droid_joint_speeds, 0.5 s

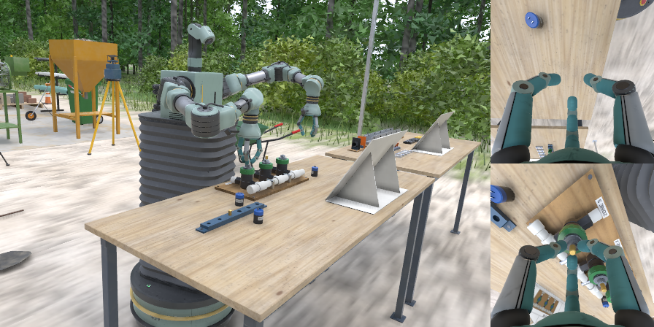R joints 74 43 -71 130 -141 130 117, 378 -176 128, 0 0 -100, -19 98 0, 19, tips 0 -18 146, 16 9 146, -15 9 146. L joints 118 51 -124 98 -101 92 -151, 499 333 183, 0 0 -100, -96 -28 0, 42, tips 0 29 147, 25 -15 146, -25 -15 147. Torso joints 349. Base. Camera 922 -1572 484, -36 90 -24, 92 38 6

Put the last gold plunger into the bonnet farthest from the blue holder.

[0.02, 0.00, 0.01, 0.00, 0.02, 0.02, 0.00, 0.84, 0.000, 0.000, 0.000, 0.000, 0.000, 0.000, 0.000, 0.000, 0.000, 0.00, 0.00, 0.00, 0.00, 0.00, 0.00, 0.00, 0.70, 0.000, 0.000, 0.000, 0.000, 0.000, 0.000, 0.000, 0.000, 0.000, 0.000, 0.000, 0.000, 0.000]
